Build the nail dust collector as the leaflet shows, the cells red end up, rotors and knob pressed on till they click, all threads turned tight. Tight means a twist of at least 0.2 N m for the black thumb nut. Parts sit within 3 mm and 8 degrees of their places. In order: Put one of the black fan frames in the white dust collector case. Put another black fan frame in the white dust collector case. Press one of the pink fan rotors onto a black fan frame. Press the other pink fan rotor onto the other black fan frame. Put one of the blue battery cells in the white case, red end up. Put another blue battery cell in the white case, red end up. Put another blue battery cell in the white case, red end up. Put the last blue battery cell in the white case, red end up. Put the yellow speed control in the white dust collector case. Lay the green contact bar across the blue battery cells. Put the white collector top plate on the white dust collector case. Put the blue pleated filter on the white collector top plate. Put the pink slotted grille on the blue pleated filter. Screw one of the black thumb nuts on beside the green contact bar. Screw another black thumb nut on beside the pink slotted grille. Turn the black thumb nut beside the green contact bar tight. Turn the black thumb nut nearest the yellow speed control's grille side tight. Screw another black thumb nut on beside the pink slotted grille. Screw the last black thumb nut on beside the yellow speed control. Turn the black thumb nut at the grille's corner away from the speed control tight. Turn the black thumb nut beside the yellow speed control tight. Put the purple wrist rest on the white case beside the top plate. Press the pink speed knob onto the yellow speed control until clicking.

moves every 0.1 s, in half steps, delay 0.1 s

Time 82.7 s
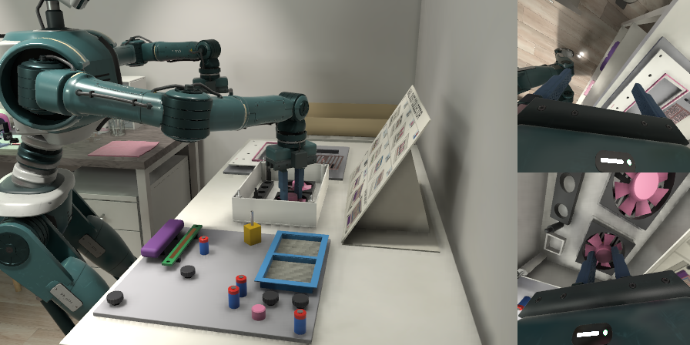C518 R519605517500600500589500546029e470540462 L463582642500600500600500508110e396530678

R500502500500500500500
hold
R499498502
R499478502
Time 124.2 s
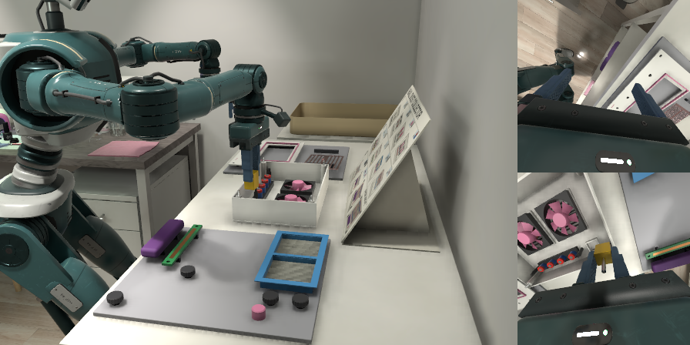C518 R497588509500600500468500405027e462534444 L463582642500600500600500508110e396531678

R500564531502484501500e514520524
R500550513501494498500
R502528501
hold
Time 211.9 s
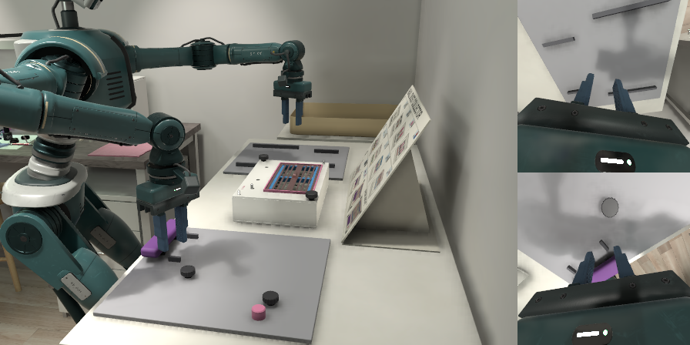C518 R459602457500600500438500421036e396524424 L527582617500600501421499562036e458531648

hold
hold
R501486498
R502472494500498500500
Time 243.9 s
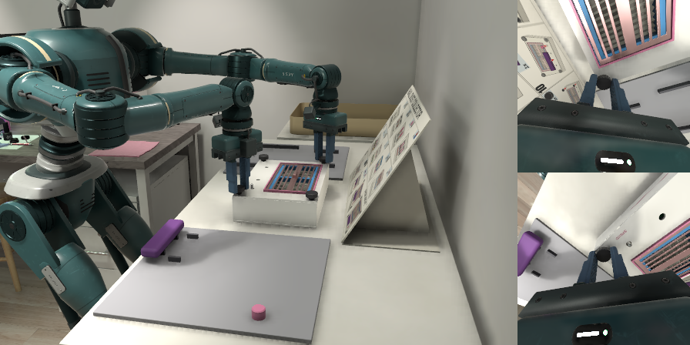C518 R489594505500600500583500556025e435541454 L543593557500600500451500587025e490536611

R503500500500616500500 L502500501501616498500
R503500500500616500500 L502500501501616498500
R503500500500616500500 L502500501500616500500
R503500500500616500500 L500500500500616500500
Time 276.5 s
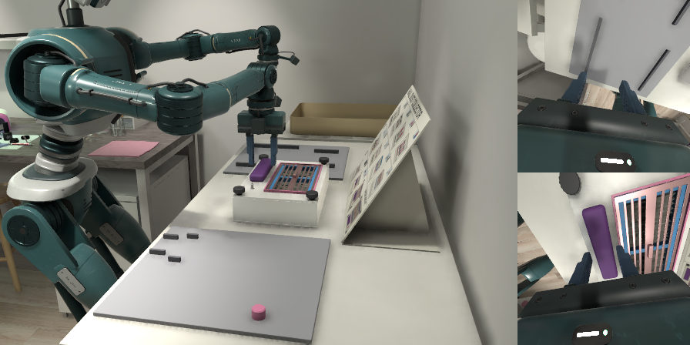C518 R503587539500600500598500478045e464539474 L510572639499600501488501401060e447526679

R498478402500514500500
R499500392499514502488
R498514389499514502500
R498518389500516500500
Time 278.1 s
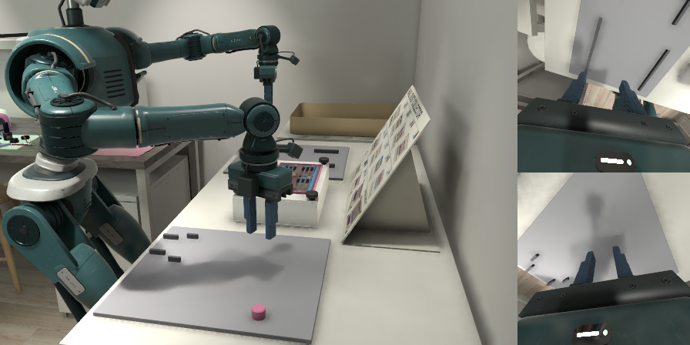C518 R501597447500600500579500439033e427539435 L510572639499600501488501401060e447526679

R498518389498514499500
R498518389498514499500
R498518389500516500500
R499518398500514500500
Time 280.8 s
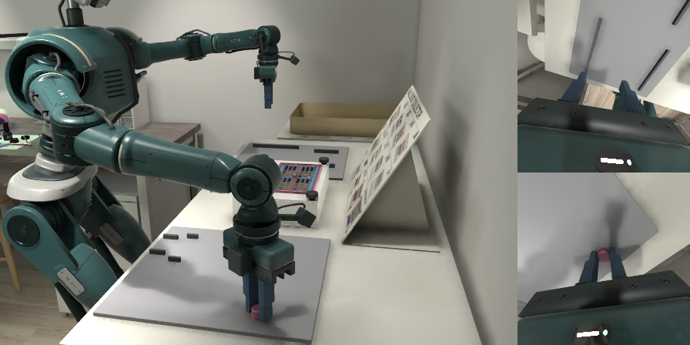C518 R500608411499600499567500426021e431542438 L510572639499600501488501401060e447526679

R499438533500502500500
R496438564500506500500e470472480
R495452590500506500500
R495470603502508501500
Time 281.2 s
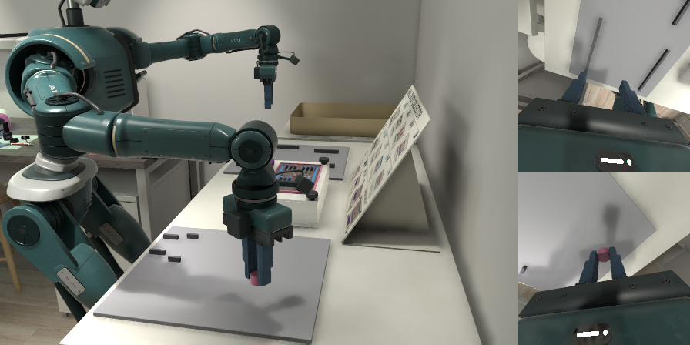C518 R499596422500600498565499424021e425537434 L510572639499600501488501401060e447526679

R497482610502508501500
R496484611502508501500
R498484612502508501500
R498484612502508501500
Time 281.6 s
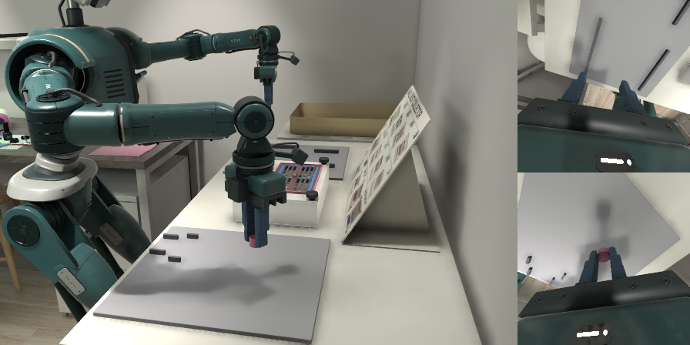C518 R499592445500600499561499420021e425537434 L510572639499600501488501401060e447526679

R498486612500508500500
R496486611500506500500
R496486611503506500500
R496484611503508500500e539498522
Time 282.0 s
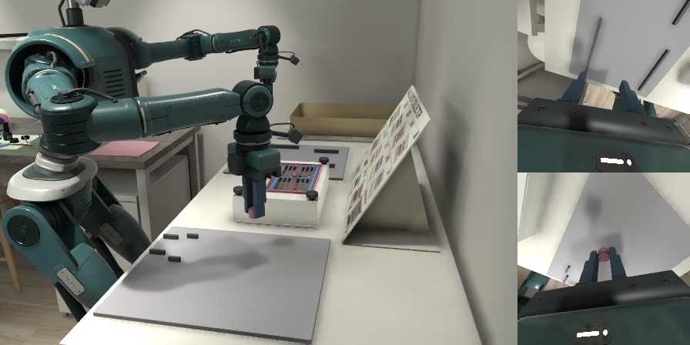C518 R498589469500600499556499417021e430538437 L510572639499600501488501401060e447526679

R498486612502508501500e547496528
R498484612500508500500
R496486611500508500500
R496488611500508500500
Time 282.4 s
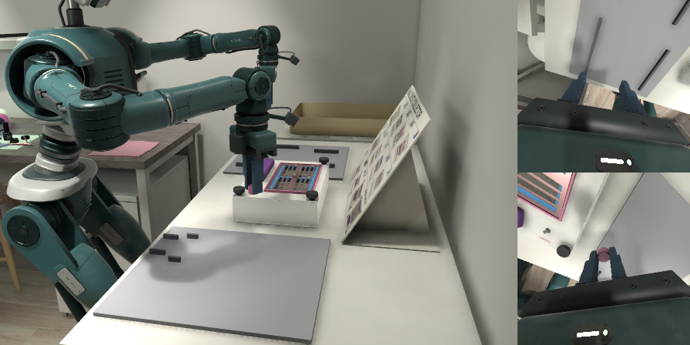C518 R497586492500600499551499414021e441538444 L510572639499600501488501401060e447526679

R497496610502508501500
R497506604502506501500
R498522574501504498500
R498532540
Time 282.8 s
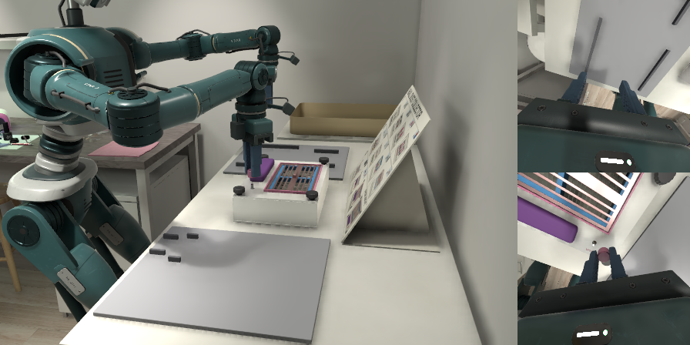C518 R497587512500600500547500412021e451540454 L510572639499600501488501401060e447526679

R498524514
hold
hold
hold
hold
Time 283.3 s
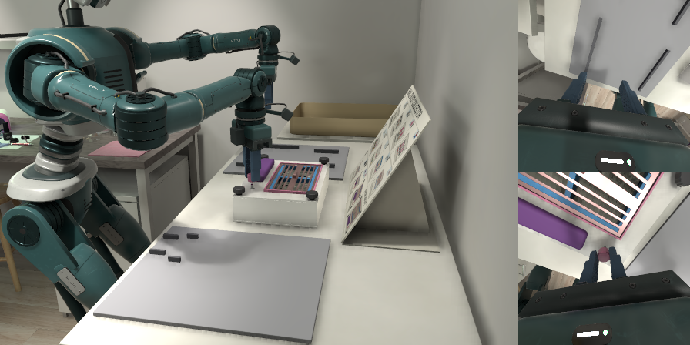C518 R497590514501600500547500412021e451541455 L510572639499600501488501401060e447526679

R500506500499502502500
R500510500
R502512501
R502510501
R500508500
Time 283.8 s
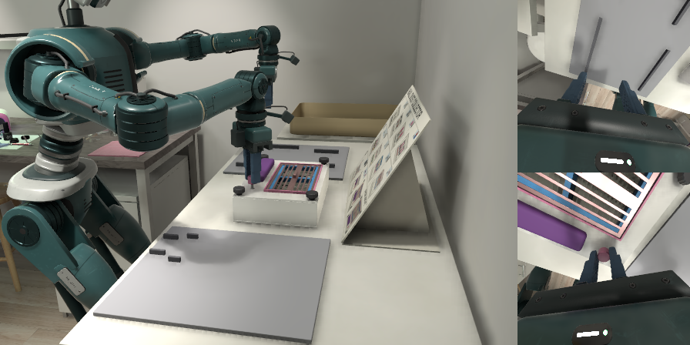C518 R497592514500600500546500411021e452542455 L510572639499600501488501401060e447526679

R498508499
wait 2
R500502500
R500496500
R498496499
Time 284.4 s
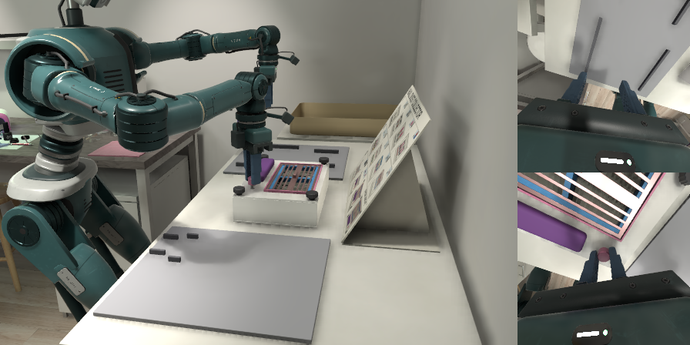C518 R497592514500600500546500411021e452542455 L510572639499600501488501401060e447526679

hold
R498502499
R500506500
R500508500
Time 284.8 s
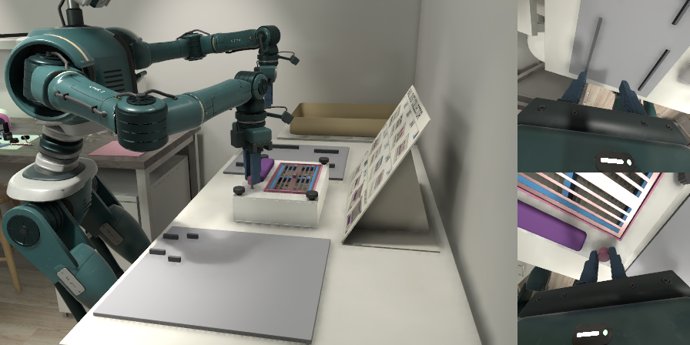C518 R497592514500600500546500411021e452542455 L510572639499600501488501401060e447526679

R500508500
hold
hold
hold
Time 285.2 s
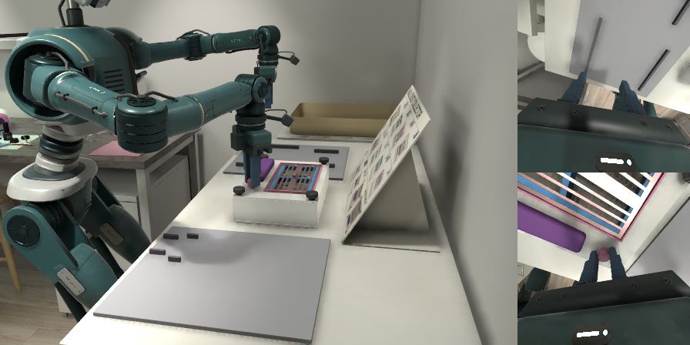C518 R497593514500600500546500411021e451543455 L510572639499600501488501401060e447526679

hold
R500510500
R500520500
R500526500
R500530500
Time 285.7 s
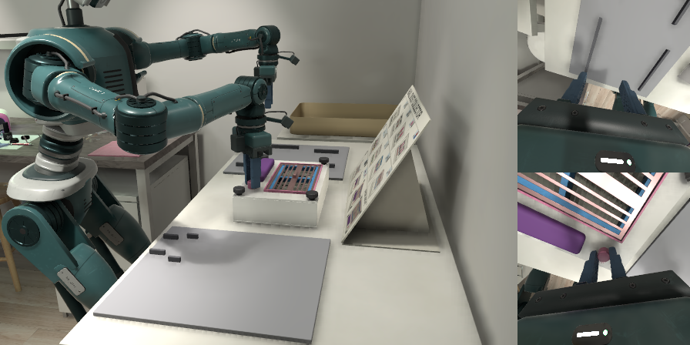C518 R497595514500600500546500411021e451543455 L509572639500600501488501401060e447526679

R501530498
hold
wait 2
R498516499
R498508499
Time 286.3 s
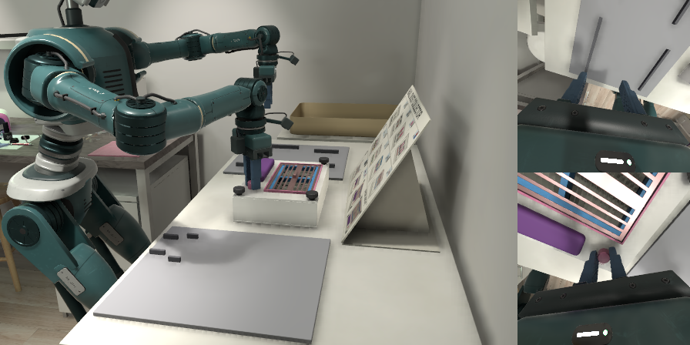C518 R497595514501600500547500412021e451544455 L509572639500600501488501401060e447526679

R498504499
R498500499499500502511
hold
hold
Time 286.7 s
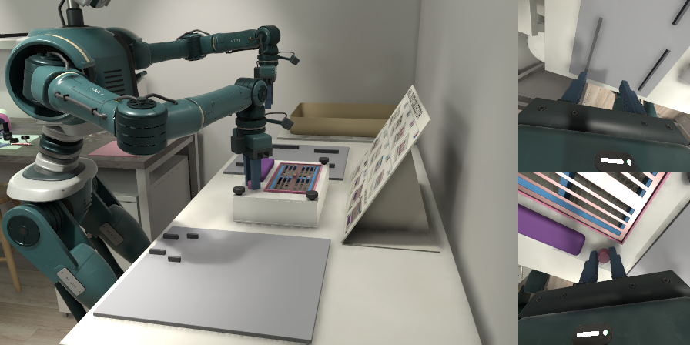C518 R497595514500600499547500412026e451544455 L510572639499600501488501401060e447526679

hold
R500496500
R500478500
R497454497
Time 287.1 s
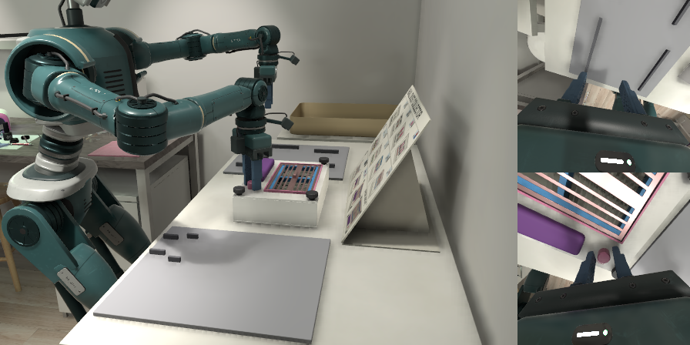C518 R497595514500600499547500412032e451543455 L510572639499600501488501401060e447526679

R478436479
R458432457
R440442437
R426460426502500501528
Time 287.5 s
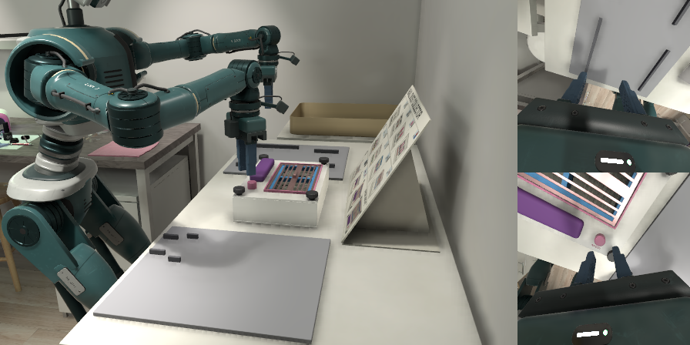C518 R491582508500600499547499412032e445537447 L510572639499600501488501401060e447526679

R422474419
R420478418
R420480418
R423482423
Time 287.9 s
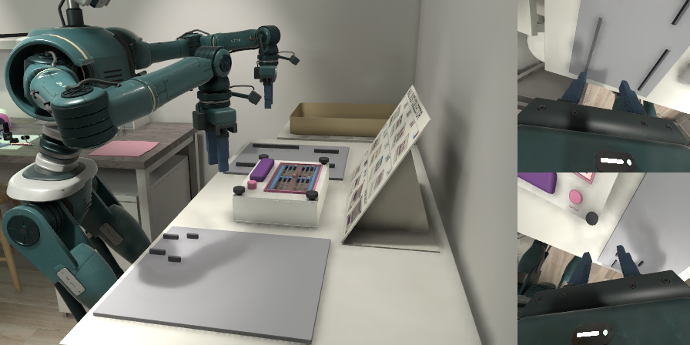C518 R475576492500600500546500411056e425534434 L510572639499600501488501401060e447526679

R437486438
R456490456
R476494475
hold
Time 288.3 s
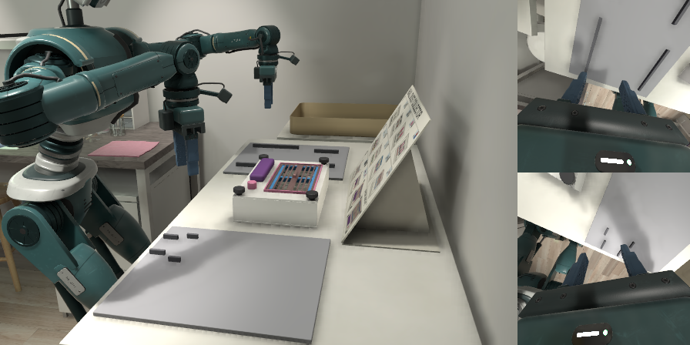C518 R463573480500600500546500411060e410531428 L510572639499600501488501401060e447526679

hold
hold
hold
hold
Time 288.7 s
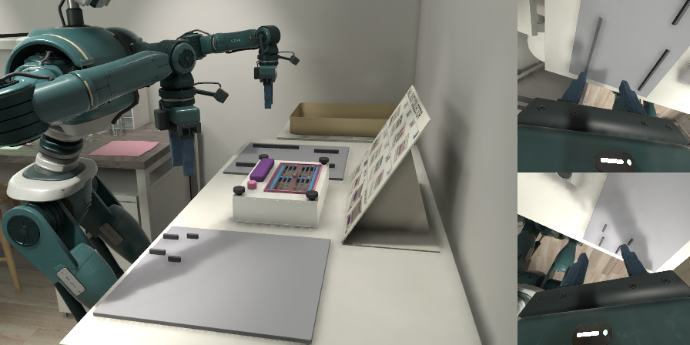C518 R463573480500600500547500411060e410531429 L510572639499600501488501401060e447526679

hold
hold
hold
hold
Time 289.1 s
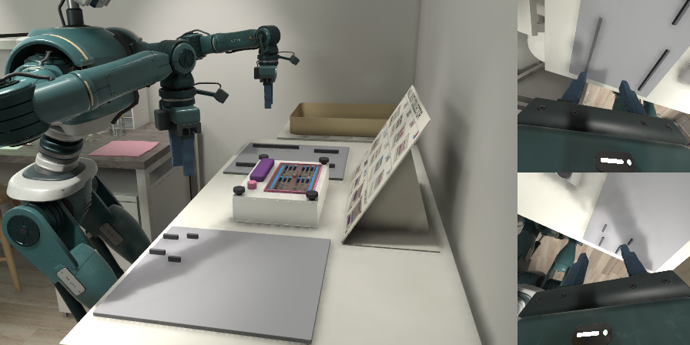C518 R463573480499600500546500411060e410531429 L510572639499600501488501401060e447526679

hold
hold
hold
hold
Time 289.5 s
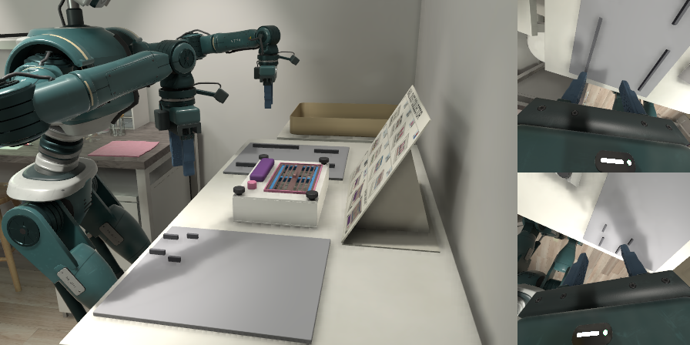C518 R463573480499600500546500411060e410531429 L510572639499600501488501401060e447526679

done
